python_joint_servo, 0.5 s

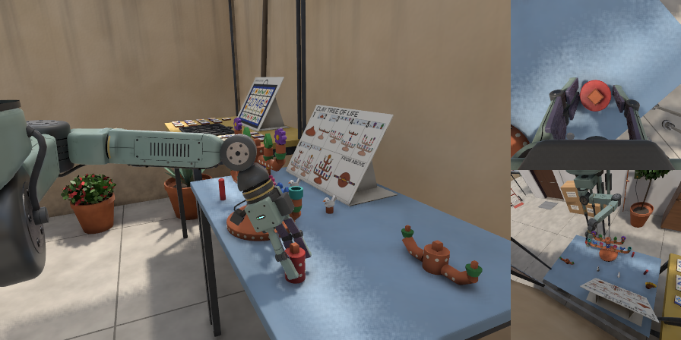R joints -98 92 95 120 82 61 -159, 637 193 40, 33 -28 -90, -64 -77 0, 58. Torso joints 613. Base. Camera 386 -325 408, 31 91 -29, 94 -34 -5
arm.servo_j([-1.710, 1.598, 1.661, 2.091, 1.433, 1.059, -2.774])
arm.gripper.move(0.058)
torso.move(0.613)
base.move(0.000, 0.000, 0.000)

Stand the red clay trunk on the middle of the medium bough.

arm.servo_j([-1.710, 1.599, 1.660, 2.090, 1.432, 1.059, -2.774])
arm.gripper.move(0.030)
